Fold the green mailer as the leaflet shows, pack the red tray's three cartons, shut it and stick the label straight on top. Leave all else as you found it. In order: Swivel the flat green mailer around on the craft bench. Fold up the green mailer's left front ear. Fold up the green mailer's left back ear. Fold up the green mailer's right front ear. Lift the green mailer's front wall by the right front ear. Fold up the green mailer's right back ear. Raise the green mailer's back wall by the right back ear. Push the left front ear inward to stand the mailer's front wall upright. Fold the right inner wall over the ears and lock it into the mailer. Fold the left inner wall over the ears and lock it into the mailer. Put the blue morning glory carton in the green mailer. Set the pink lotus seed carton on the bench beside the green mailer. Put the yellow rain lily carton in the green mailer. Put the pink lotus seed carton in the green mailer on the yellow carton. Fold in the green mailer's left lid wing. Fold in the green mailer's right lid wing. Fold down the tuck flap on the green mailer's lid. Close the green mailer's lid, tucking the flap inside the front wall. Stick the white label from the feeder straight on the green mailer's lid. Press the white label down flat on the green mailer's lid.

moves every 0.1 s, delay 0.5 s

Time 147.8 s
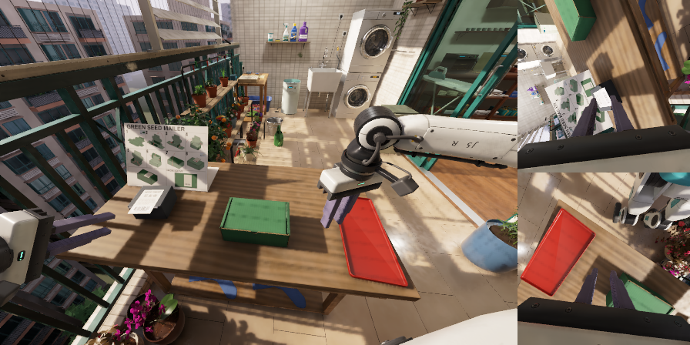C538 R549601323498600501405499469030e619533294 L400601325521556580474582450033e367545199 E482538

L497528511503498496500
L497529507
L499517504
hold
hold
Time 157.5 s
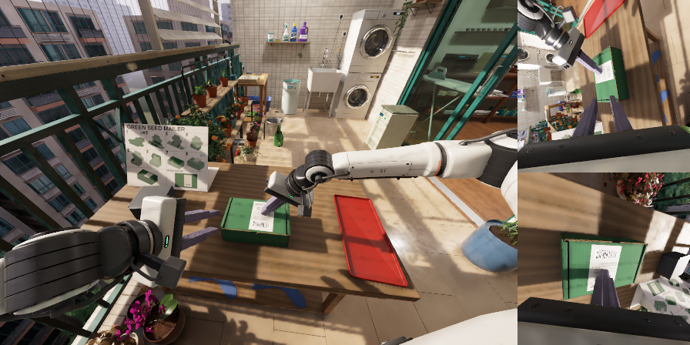C538 R504619347456587522412453510000e603541309 L473592318535565568492574434030e381562246 E482538

R500511498
hold
hold
R500500500
R502492499500500499510
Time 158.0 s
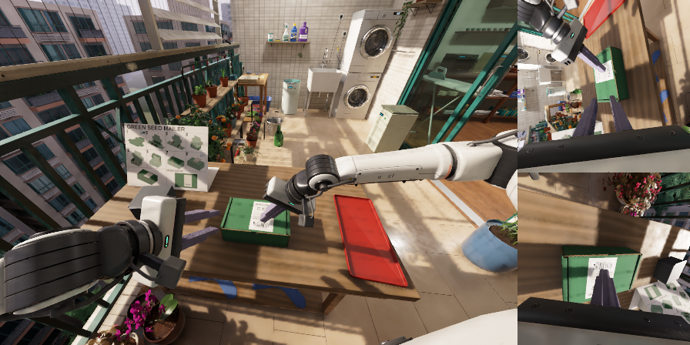C538 R503618339456587522412453510000e604541308 L473592318535565568492574434030e381562246 E482538

R508479496500500500508e510489492
R516467492500500500518e518485485
R525466487
R531470484500500500520
R534473482
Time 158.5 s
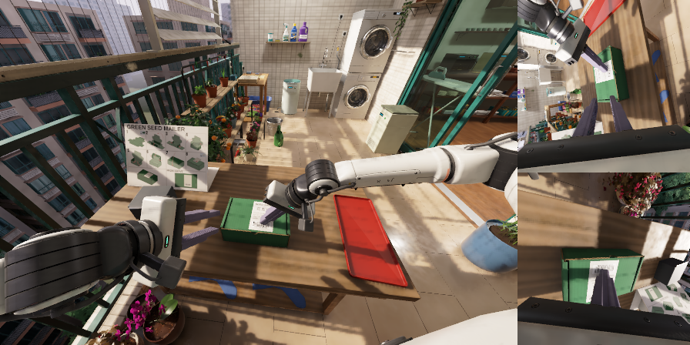C538 R503620338456587522412453510000e604541308 L473592318535565568492574434030e381562246 E482538

R531475483
R519485490
hold
R501501500
R500501500
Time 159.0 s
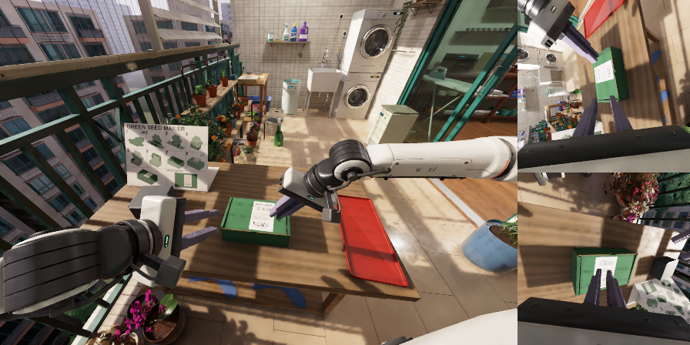C538 R513605333456587523412453510023e615537298 L473592318535565568492574434030e381562246 E482538

hold
hold
R500500501
hold
hold
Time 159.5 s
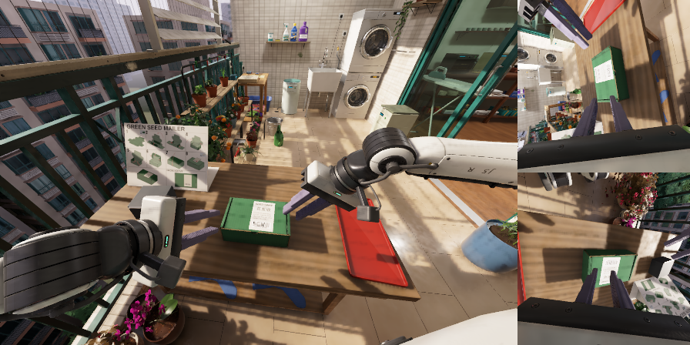C538 R522598328456587523412453510030e623537289 L473592318535565568492574434030e381562246 E482538

hold
hold
hold
hold
hold
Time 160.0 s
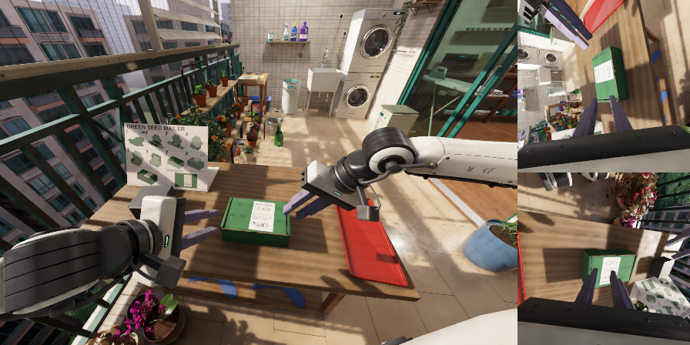C538 R522598328456587523412453510030e623537289 L473592318535565568492574434030e381562246 E482538

hold
hold
hold
hold
hold
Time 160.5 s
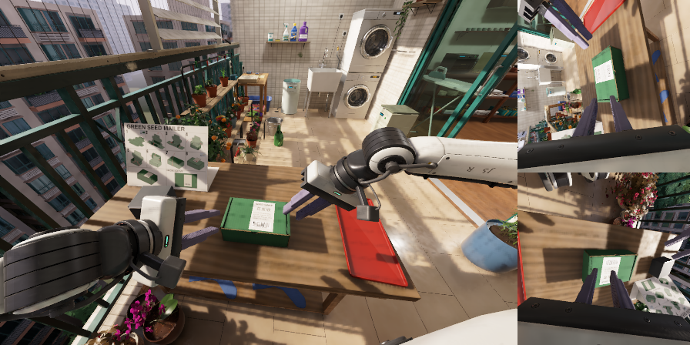C538 R522598328456587523412453510030e623537289 L473592318535565568492574434030e381562246 E482538

done
